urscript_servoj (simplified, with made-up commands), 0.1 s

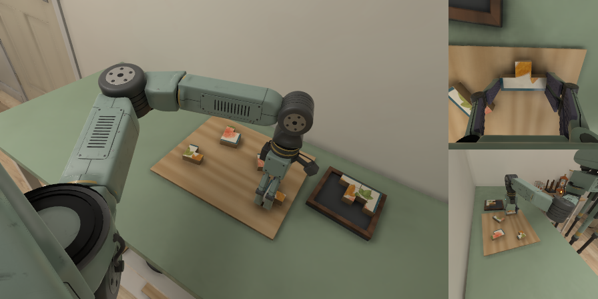R joints -49 100 83 113 78 93 14, 670 -65 32, 0 0 -100, -98 -20 0, 83. Torso joints 571. Base. Camera 219 -235 581, 59 44 -68, 66 -75 9
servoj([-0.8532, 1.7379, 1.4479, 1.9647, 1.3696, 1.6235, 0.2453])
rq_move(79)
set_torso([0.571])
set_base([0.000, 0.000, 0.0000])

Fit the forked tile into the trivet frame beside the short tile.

servoj([-0.8531, 1.7414, 1.4432, 1.9622, 1.3644, 1.6269, 0.2464])
rq_move(90)
set_base([0.000, 0.000, 0.0001])
